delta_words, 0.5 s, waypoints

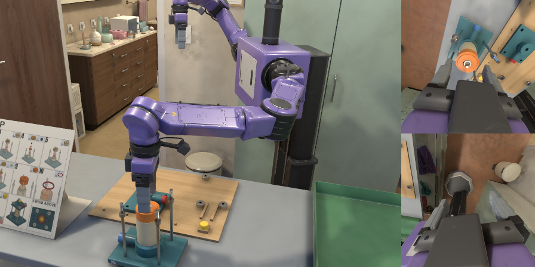R -79 277 1537, 0 100 0, -18 0 98, 94. L -116 503 733, 0 100 0, 4 0 100, 70. Base. Camera 676, 1 41 91, 100 -3 0

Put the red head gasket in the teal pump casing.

R away 1 L left 15 up 39 away 101 tipaway 0 B500500500
